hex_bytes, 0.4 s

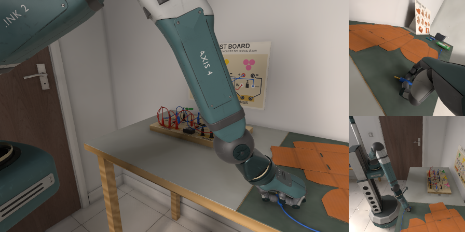R 242 367 422, 11 93 34, 96 0 -29, 0, tips 18 35 106, 19 56 107, 7 44 67. Base. Camera 364, -1 31 95, 100 3 0

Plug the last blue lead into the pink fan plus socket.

83F80473E800800800FFF8008137FA8007F37FA8018007C9800800800
